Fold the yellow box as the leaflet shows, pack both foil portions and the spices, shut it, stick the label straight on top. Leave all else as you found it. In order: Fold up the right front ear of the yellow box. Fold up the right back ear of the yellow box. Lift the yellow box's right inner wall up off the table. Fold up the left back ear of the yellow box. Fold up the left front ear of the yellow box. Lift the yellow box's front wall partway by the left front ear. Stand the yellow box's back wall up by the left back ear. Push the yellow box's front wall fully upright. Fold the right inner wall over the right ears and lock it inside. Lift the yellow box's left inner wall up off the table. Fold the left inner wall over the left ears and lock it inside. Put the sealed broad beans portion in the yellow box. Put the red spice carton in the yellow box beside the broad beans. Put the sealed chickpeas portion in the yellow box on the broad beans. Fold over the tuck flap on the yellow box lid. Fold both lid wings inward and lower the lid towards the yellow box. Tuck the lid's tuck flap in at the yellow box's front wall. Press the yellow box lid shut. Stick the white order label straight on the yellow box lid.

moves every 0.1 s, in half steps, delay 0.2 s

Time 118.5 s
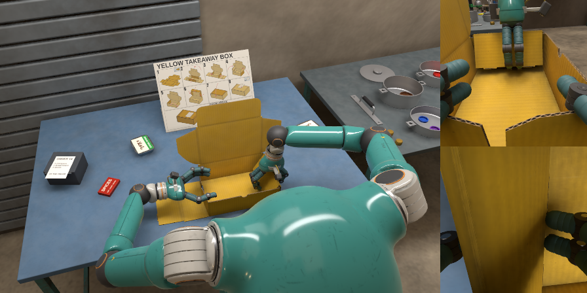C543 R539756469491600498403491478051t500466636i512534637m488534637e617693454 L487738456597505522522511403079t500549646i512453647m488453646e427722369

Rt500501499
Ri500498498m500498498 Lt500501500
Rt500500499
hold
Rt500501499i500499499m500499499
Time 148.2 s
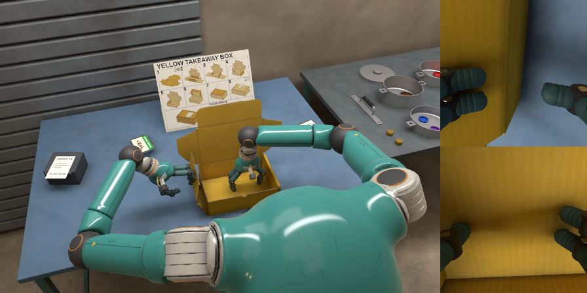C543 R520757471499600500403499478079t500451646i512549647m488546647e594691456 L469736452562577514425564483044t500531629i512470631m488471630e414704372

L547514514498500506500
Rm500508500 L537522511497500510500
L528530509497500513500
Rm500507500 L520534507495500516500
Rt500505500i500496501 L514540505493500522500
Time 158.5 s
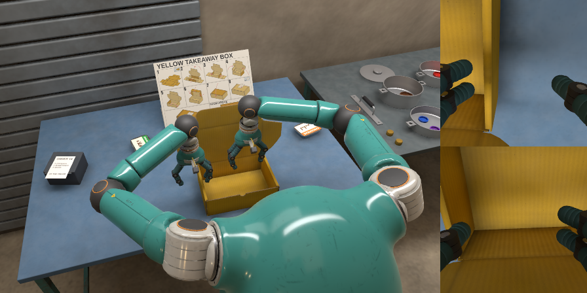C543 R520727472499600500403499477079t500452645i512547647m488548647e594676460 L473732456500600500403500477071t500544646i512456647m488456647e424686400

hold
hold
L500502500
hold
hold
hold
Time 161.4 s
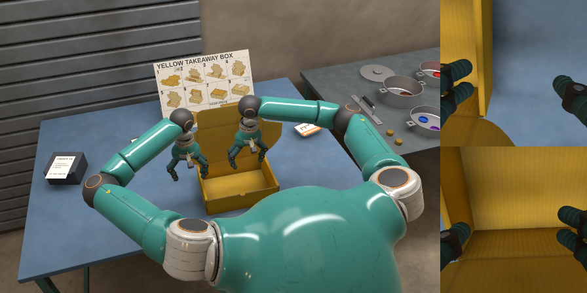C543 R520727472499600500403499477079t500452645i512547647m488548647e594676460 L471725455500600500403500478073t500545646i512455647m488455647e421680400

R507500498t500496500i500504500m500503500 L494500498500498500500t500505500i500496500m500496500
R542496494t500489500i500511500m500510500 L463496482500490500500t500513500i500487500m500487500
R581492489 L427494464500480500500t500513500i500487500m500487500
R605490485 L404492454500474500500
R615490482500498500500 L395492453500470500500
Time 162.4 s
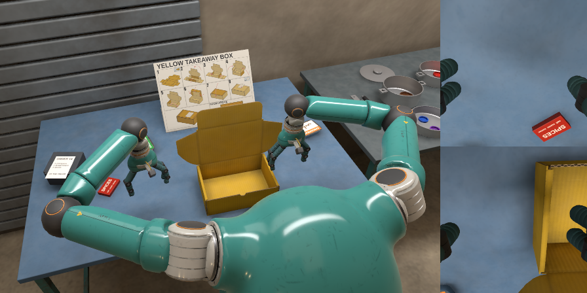C543 R555724466499600501403499477100t500441645i512558647m488558647e629673454 L438723443500600501414501450099t500559646i512443647m488443647e407674376

R619494486 L386510491500472500500
R619496483500498497500 L404508494499476502500
R618496484 L426508494499482502500
R618496484 L460506497500490503500
R613496483498500499500 L488502499
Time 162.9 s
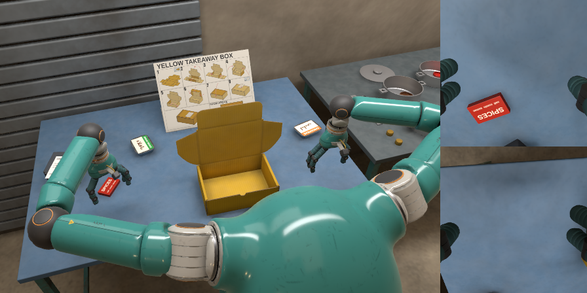C543 R590722461499600501403500475100t500441645i512558647m488558647e657662434 L406726441501600500431500428100t500559646i512443647m488442647e404671366

R595498487 L500500500
R573498490 L500500500500500500500
R541500496
R513500500
hold
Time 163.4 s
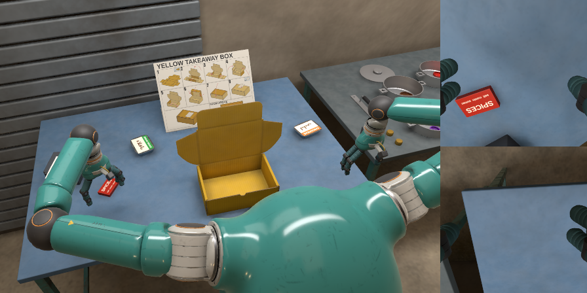C543 R615721457500600500403500475100t500441645i512558647m488558647e669644410 L403726440500600500433500426100t500559646i512443647m488442647e403671365

hold
R500500500500498500500
hold
B503502496
B513506484
B527512467
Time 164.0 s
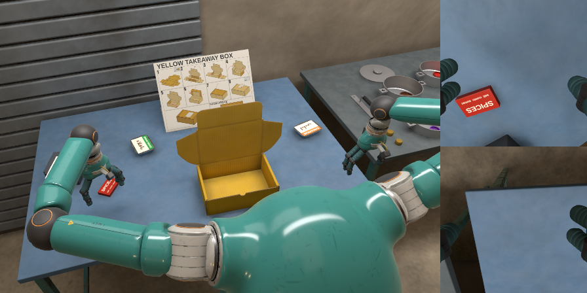C543 R616721457500600500403500474100t500441645i512558647m488558647e669643409 L403726440500600500433500426100t500559646i512443647m488442647e403671365

B540517452
B549520442
B553521437
B552520437
B547519443
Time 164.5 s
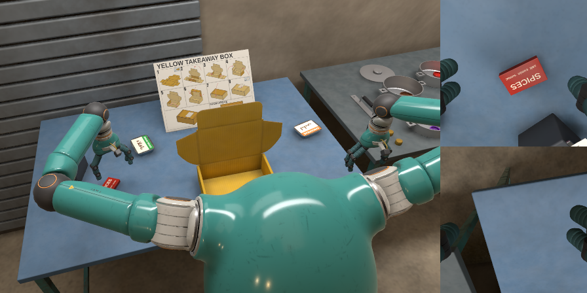C543 R619721460500600500401500487100t500441645i512558647m488558647e665643405 L405726472500600500424500435100t500559646i512443647m488442647e396671398

B537515455
B525510469
B510504486
hold
hold
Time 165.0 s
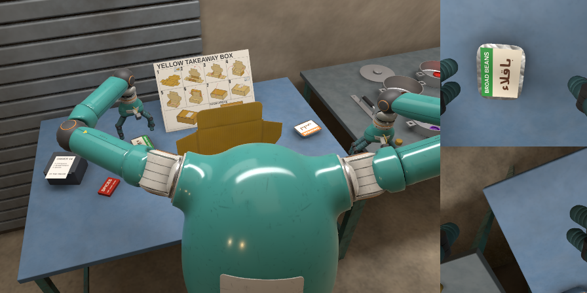C543 R624721465500600500400500506100t500441645i512558647m488558647e659643401 L417727518500600500413500451100t500559646i512442647m488442647e394671446

hold
hold
hold
R500500500
hold
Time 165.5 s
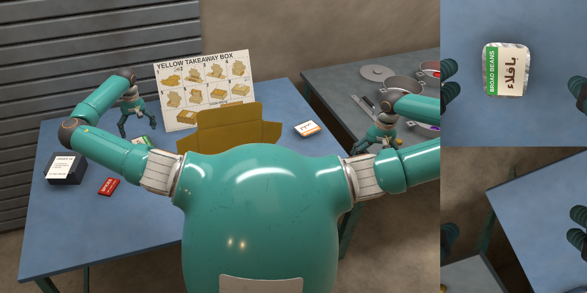C543 R624721464500600500400500507100t500441645i512558647m488558647e659643401 L418726517500600500413500451100t500559646i512442647m488442647e394671446

hold
hold
L496530515
L492558527
L492576534
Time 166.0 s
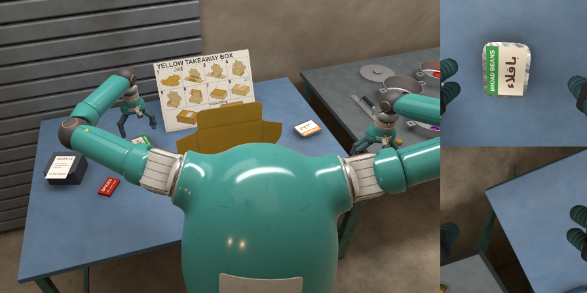C543 R624721464500600500400500507100t500441645i512558647m488558647e659643401 L418726517500600500413500451100t500559646i512442647m488442647e394671446

L489576537
L490576533
L492568524
L495554514
L498538506
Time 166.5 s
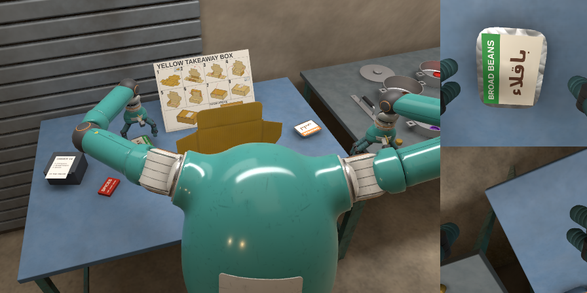C543 R624721464500600500400500507100t500441645i512558647m488558647e659643401 L416745526500600500413500451100t500559646i512442647m488442647e400681453

L502528501500498500500
L501524498
hold
L500504500
hold
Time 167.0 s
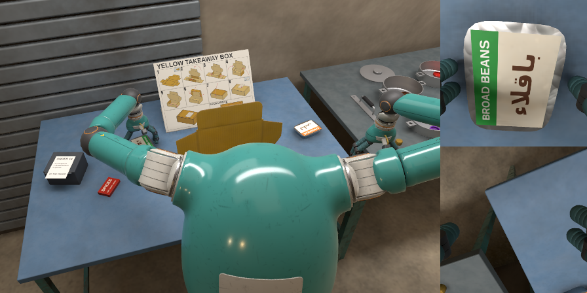C543 R624721464500600500400500507100t500441645i512558647m488558647e659643401 L415755528500600500413500451100t500559646i512442647m488442647e403687455

hold
Lt500495500i500504500m500504500
hold
Lt500495500i500505500m500504500
Li500505500m500504500
Li500505500m500504500
Lt500498500i500505500m500505500
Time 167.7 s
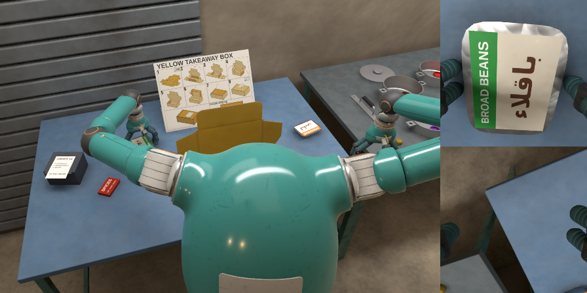C543 R624721464500600500400500507100t500441645i512558647m488558647e659643401 L415756528500600500413500451092t500555646i512446647m488445647e403687455

Lt500497500i500505500m500505500
Lt500497500i500505500m500505500
Lt500497500i500505499m500505500
Lt500497500i500501500m500505499
Lt500496500i500499500m500505498
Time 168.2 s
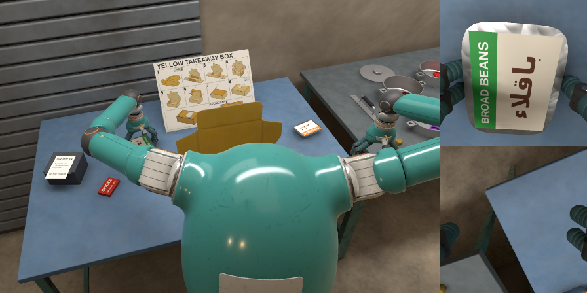C543 R624721464500600500400500507100t500441645i512558647m488558647e659643401 L415756528500600500413500451082t500552646i512453647m488452647e403687455

Lm500504497
Lt500499500i500504500m500502501
Lt500495500i500507500m500504502
Lt500494500i500508500m500505502
Lt500493500i500506499m500507500
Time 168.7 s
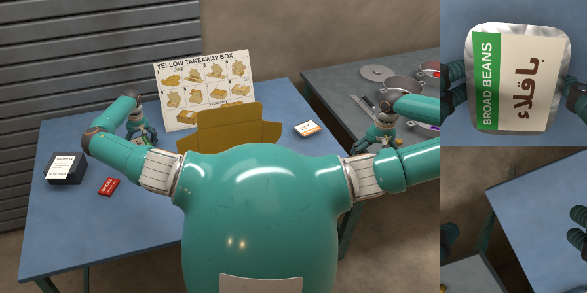C543 R624721464500600500400500507100t500441645i512558647m488558647e659643401 L415756528500600500413500451078t500549646i512454647m488455645e403687455

L500480500t500493500i500506498
L500446500m500506499
L499414502i500505498
L500400500t500493500
L504398491500504500500
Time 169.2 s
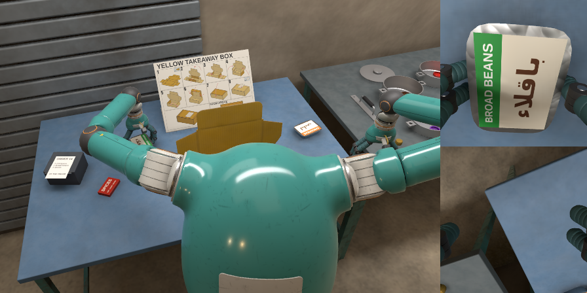C543 R624721464500600500400500507100t500441645i512558647m488558647e659643401 L415751528500600500413500451074t500548646i512458645m488457646e402685455

L509400474500510500500e477446480
L517418445500518500500
L528446413500528500500
L537474392498536499500
L540488385498540499500
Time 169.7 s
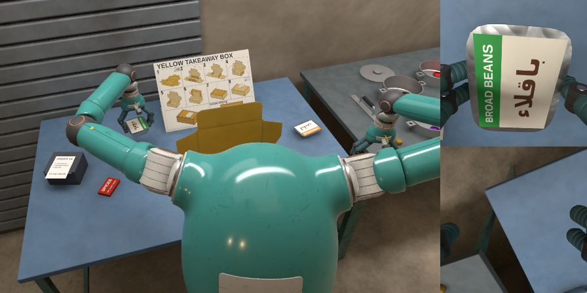C543 R624721464500600500400500507100t500441645i512558647m488558647e659643401 L416727524500600501411500455073t500548646i512458645m488458646e396672450

L540494382498540499500
L540496382498540499500
L536498394498536499500
L531498413498530499500
L521498443497520498500
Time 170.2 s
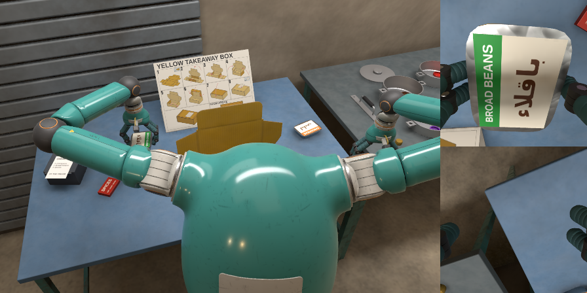C543 R624721464500600500400500507100t500441645i512558647m488558647e659643401 L427721491499600501400499492073t500548646i512458645m488458646e387656428

L509500474
hold
hold
hold
hold
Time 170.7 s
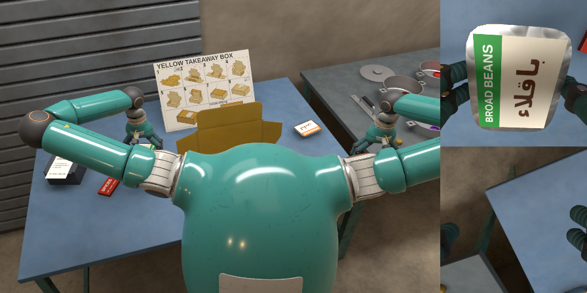C543 R624721464500600500400500507100t500441645i512558647m488558647e659643401 L431721478500600500400500507073t500548646i512458645m488458646e387645420

L500498500
L500496500
hold
hold
hold
R511502519500522500500
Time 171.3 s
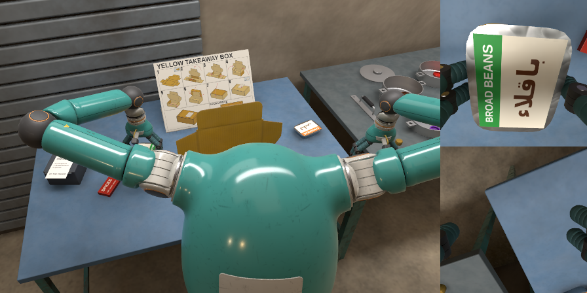C543 R624721464500600500400500507100t500441645i512558647m488558647e659643401 L431721478500600499400500507073t500548646i512458645m488458646e387645420

R522506540500546500500
R527508551500558500500 L500500503
R529508555500562500500
R530508556500564500500
R530508556501564498500
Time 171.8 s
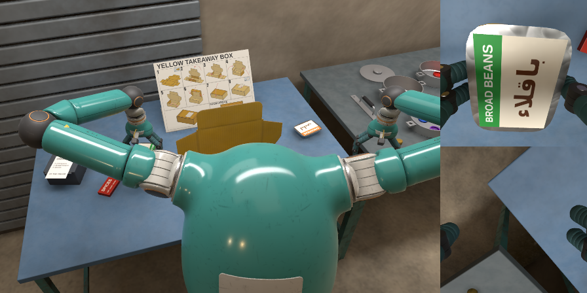C543 R628722471500600500406500534100t500441645i512558647m488558647e660647405 L431721478500600499400500507073t500548646i512458645m488458646e387645420

R529506555501564498500
R529508555501564498500
R530508553500564500500
R530508553500562500500
R528508552501560498500
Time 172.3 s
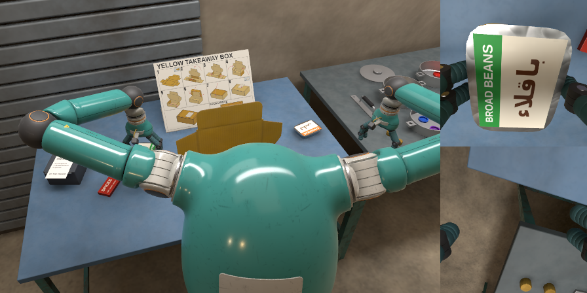C543 R637724486500600500442500582100t500441645i512558647m488558647e660657416 L431721478500600499400500507073t500548646i512458645m488458646e387645421

R525506549501556498500
R521504541501546498500e489512531
R517504531500536500500
R511502516500520500500
R502502504
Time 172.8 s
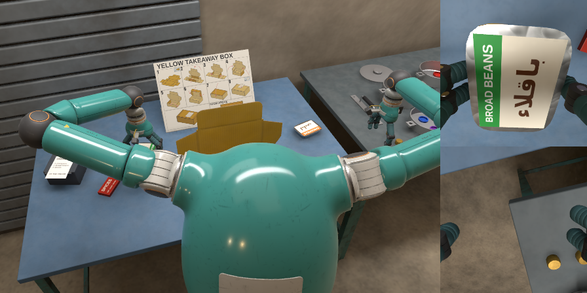C543 R644726499500600500492500600100t500441645i512558647m488558647e657664426 L431721478500600499400500507073t500548646i512458645m488458646e387645421

hold
hold
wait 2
R501500498
R501498496
hold
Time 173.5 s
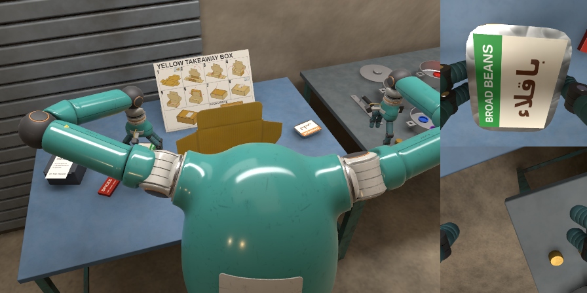C543 R645726501500600500501500600100t500441645i512558647m488558647e657664428 L431721478500600499400500507073t500548646i512458645m488458646e387645421

hold
hold
B500500503
B499499512
B498497526
L501498498 B497496541
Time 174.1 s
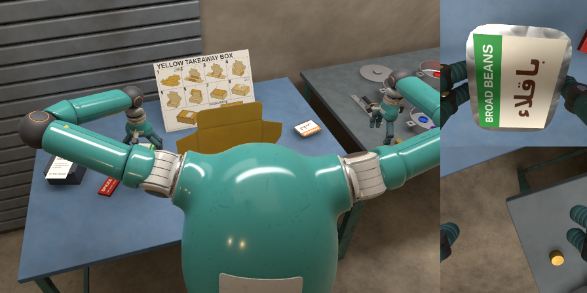C543 R645726501500600500501500600100t500441645i512558647m488558647e657664428 L431721478500600499400500507073t500548646i512458645m488458646e387645420

B496495554
B496494563
R500500500 B495493569
B495493572
B495493572
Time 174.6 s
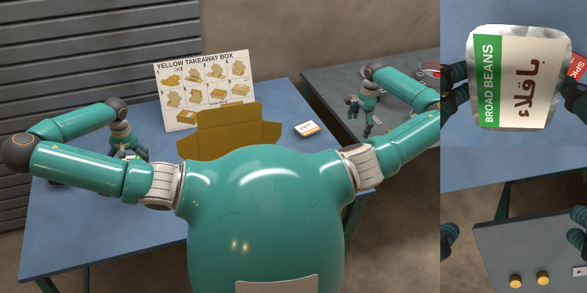C543 R630726515500600500487500599100t500441645i512558647m488558647e651664447 L421721463500600499400500493073t500548646i512458645m488458646e386645396

B496493569
B496494562
B497495553
B497496541
B498497527
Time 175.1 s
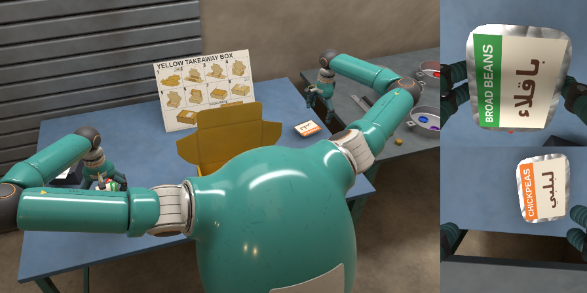C543 R596726537500600500461500592100t500441645i512558647m488558647e635664477 L409721431500600500406500467073t500548646i512458645m488458646e392645358

B499499512
hold
hold
hold
hold
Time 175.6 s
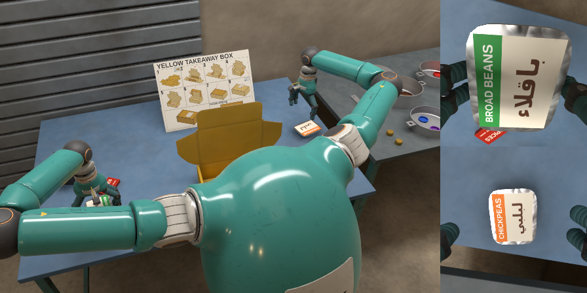C543 R581726543500600500451500587100t500441645i512558647m488558647e628664485 L406721417500600500410500456073t500548646i512458645m488458646e397645345

L536500525500502500500
L571502552500504500500
L590504566500506500500
L597502571500508500500
L602502571500508500500
